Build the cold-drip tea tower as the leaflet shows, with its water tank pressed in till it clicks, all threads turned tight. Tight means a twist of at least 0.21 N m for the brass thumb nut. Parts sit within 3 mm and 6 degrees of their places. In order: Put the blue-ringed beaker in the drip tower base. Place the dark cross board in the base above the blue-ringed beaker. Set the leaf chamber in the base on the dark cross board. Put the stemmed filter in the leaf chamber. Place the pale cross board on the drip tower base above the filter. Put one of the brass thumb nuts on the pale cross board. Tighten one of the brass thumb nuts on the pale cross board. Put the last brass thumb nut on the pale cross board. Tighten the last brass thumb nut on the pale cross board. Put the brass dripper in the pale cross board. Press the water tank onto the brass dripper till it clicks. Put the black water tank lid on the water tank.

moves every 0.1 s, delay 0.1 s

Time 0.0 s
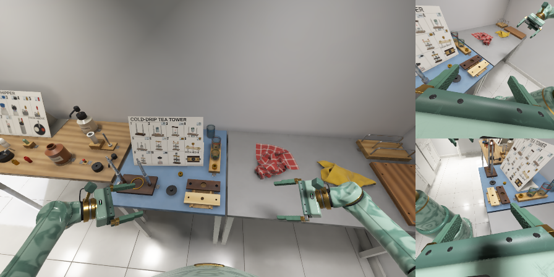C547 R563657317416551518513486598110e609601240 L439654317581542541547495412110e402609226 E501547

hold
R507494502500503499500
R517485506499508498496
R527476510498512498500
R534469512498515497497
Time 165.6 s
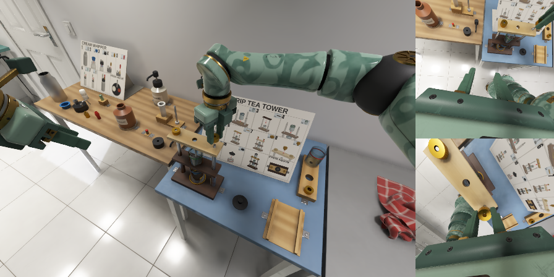C545 R506598343500600499576500565026e571535311 L430573318529587540582499442042e364537245 E496545

R500506500
hold
hold
hold
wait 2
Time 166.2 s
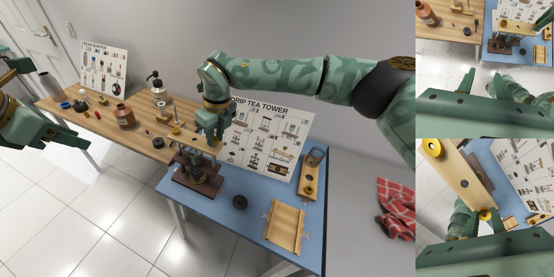C545 R506600343500600500576500565026e571537311 L430573319529587540582499442042e364537245 E496545

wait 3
R501500499
R501501499
R501503499
R500504499
R500504499
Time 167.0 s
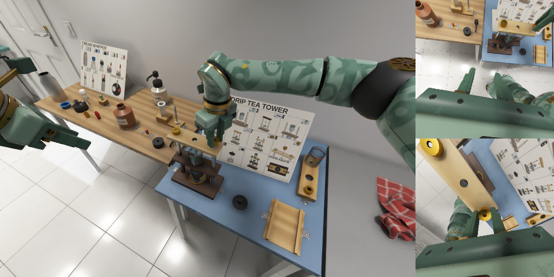C545 R506601343500600500576500565026e571537311 L430573319529587540582499442042e364537245 E496545

R500503500
R500503500
R500503500
R500504500
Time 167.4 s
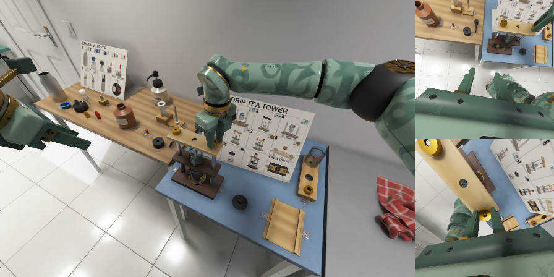C545 R506603343500600500576500565025e571538312 L430573319529587540582499442042e364537245 E496545

R501502500
R501502500
R501502500
hold
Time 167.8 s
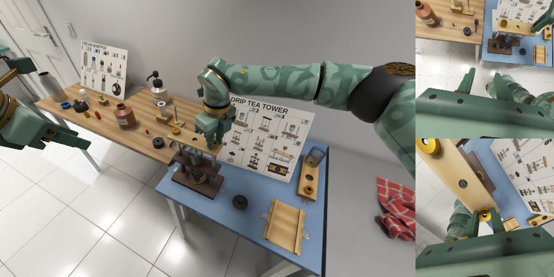C545 R506604343500600499576501565025e571539312 L430573319529587540582499442042e364537245 E496545

R501503500
hold
R500500500
R501500500
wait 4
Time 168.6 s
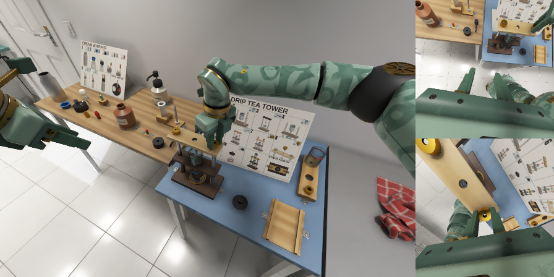C545 R506604342500600499576501565025e571539311 L430573319529587540582499442042e364537245 E496545

R501500500500515500508
R501500500500532500500
R501500500500545500500
R501499500500551500500
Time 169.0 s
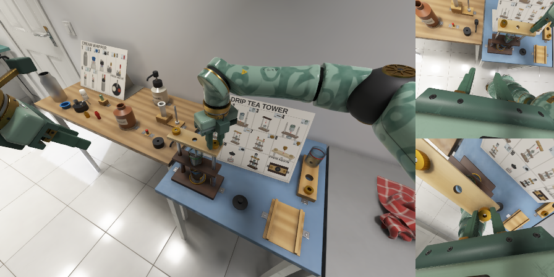C545 R506604342500600500592500539025e571540311 L430573319529587540582499442042e364537245 E496545

R501499500500554500500
R501499500500554500500
R501499500500555500500
R501499500499555500500
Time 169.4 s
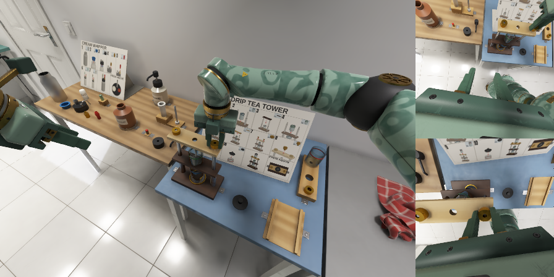C545 R506604342500600500593500463026e571543311 L430573319529587540582499442042e364537245 E496545

R501499500499555500500
R501499500500554500500
R501499500500554500500
R500499500500555500500e499515498
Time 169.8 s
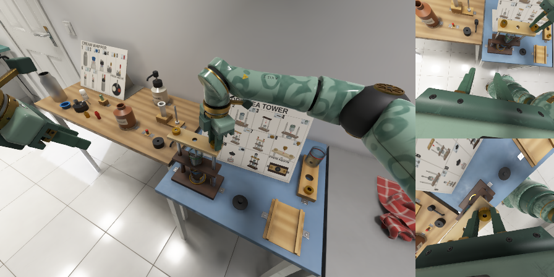C545 R506604342500600499538499407026e571548311 L430573319529587540582499442042e364537245 E496545

R500499500500555500500
R500499501500553500500
R500499501500548501500
R500499501500540501500
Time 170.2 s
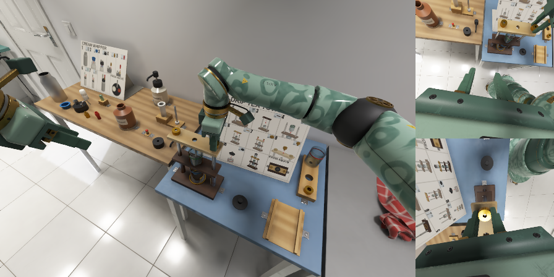C545 R506604342500600499461499408026e571554311 L430573319529587540582499442042e364537245 E496545

R500499501500523500500
R500499501500508500500
hold
hold
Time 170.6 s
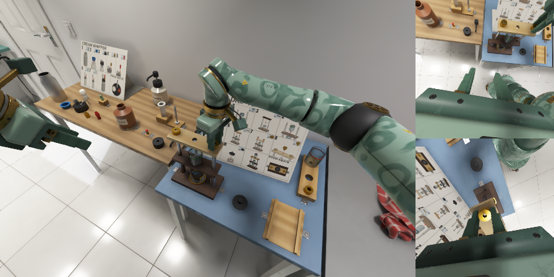C545 R506604342500600499436499423026e570556310 L430573319529587540582499442042e364537245 E496545

R500500500500500500500
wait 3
R500500500500500500500
hold
hold
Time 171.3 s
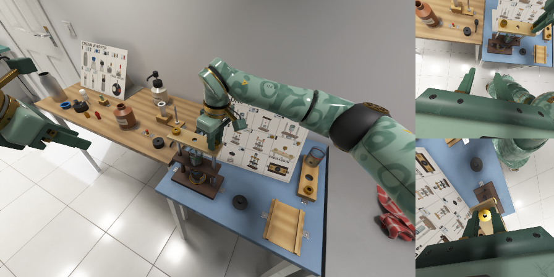C545 R506604342500600499435499424026e570556310 L430573319529587540582499442042e364537245 E496545

hold
R500500500500499500510
hold
R500500501500498500500
hold
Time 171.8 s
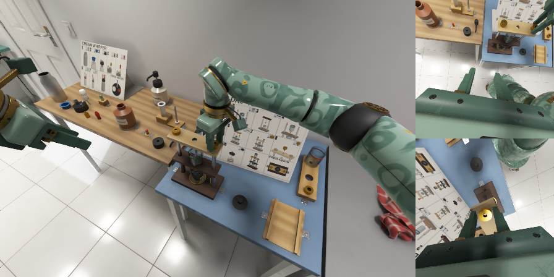C545 R506604342500600499435499424036e570556310 L430573319529587540582499442042e364537245 E496545

R500499499500495500500
R500500499500482501500
R500500499501467501500
R500499499501455500500
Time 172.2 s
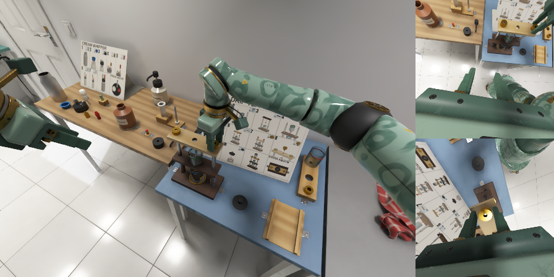C545 R506604343500600499440499420036e571555310 L430573319529587540582499442042e364537245 E496545

R500499500500447499500
R500499500500444500500
R500500500500444500500
R501500499501444500500
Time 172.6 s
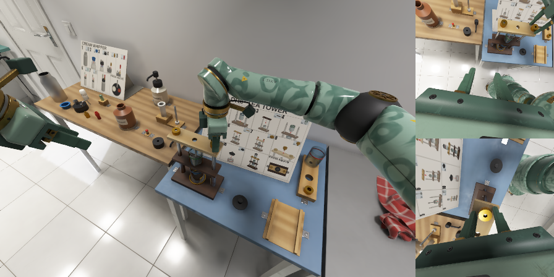C545 R506604343500600499515499401036e571550311 L430573319529587540582499442042e364537245 E496545

R501499500501444500500
R500499500500444500500
R500499500500444500500
R500499499500444500500
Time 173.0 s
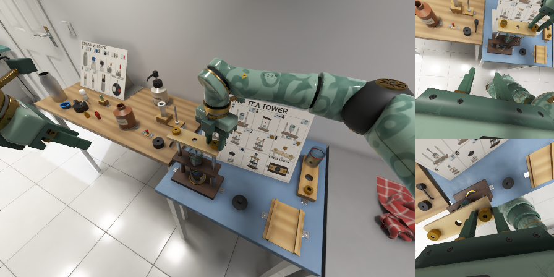C545 R506604343500600500583500444036e571545311 L430573319529587540582499442042e363537245 E496545

R500499499500444500500
R500499500500444500500
R500500500500444500500
R500500499500444500500e502495499
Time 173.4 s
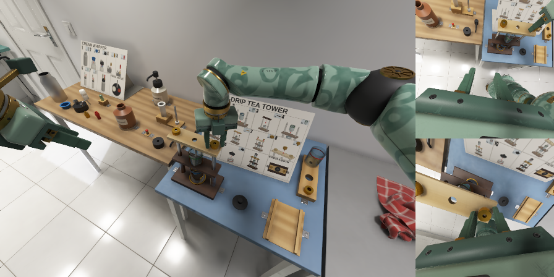C545 R506604343500600499597500522036e571540311 L430573319529587540582499442042e364537245 E496545

R500500499500444501500
R501499500500444501500
R501499500501444500500
R500499499501444500500
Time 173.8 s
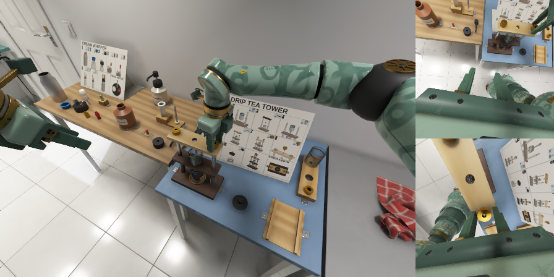C545 R506604343500600500550501587036e571538311 L430573319529587540582499442042e363537245 E496545

R499499499500444500500
R500500500500444500500
R500500500500444500500
R500499500500444500500
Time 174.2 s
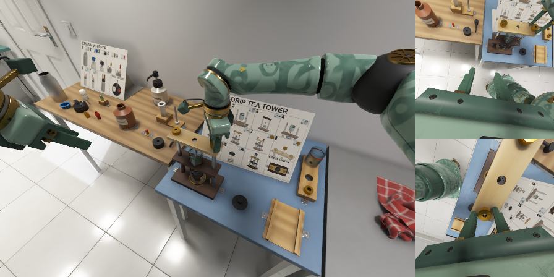C545 R506604343500600500470500596036e570534311 L430573319529587540582499442042e364537245 E496545

R500499499500444500500
R501500499500444500500
R501500500500444500500
R500500500500444500500
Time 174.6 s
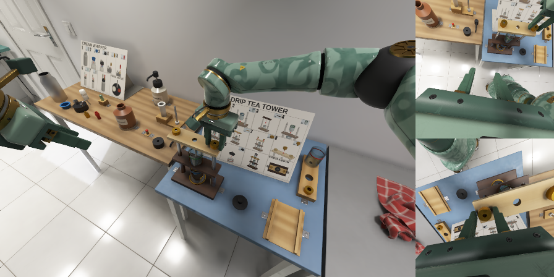C545 R506604342499600499410500543036e569531311 L430573319529587540582499442042e364537245 E496545

R500499499500445500500
R500499499501451500500
R500499500500461500500
R500499500500478500500
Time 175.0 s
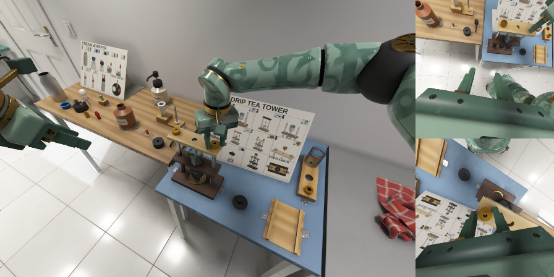C545 R506604343499600500406499467036e569529311 L430573319529587540582499442042e364537245 E496545

hold
hold
R501500499500500500487
hold
